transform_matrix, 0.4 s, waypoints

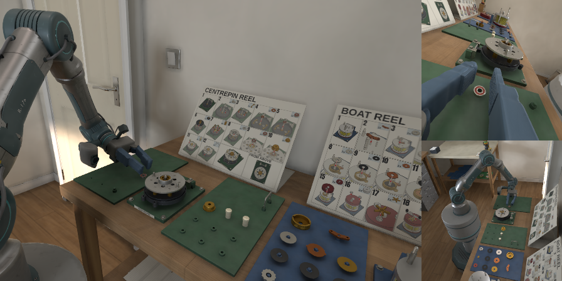R 348 -307 48, -79 -55 -27, -58 81 4, 26. Base. Camera -368 -244 431, 86 -35 -37, -35 -93 7
matrix: -0.199 -0.583 -0.788 0.348 -0.193 0.811 -0.552 -0.307 0.961 0.042 -0.274 0.048; gripper: 0.026
base: 0.000 0.000 0.000

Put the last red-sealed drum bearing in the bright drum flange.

matrix: -0.201 -0.583 -0.787 0.348 -0.196 0.811 -0.551 -0.308 0.960 0.044 -0.277 0.026
